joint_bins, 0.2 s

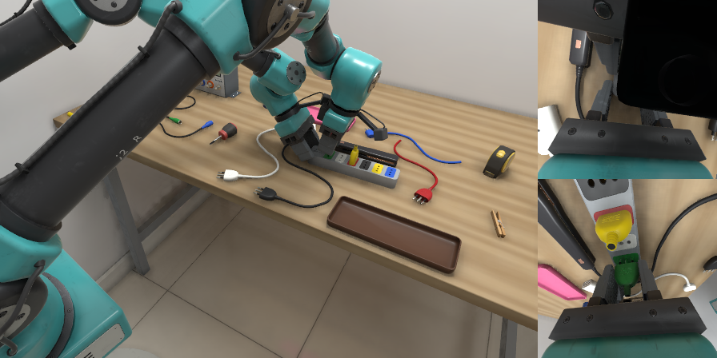R joints 0 50 80 -11 52 -95, 714 -265 62, -4 20 -98, -98 -20 0, 34. L joints -29 70 67 21 31 -68, 704 -218 28, 12 -59 -80, -98 -21 0, 44. Camera 58 -610 553, 60 48 -64, 63 -77 1

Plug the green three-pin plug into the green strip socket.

128 129 128 128 127 128 0 128 128 128 128 128 128 93
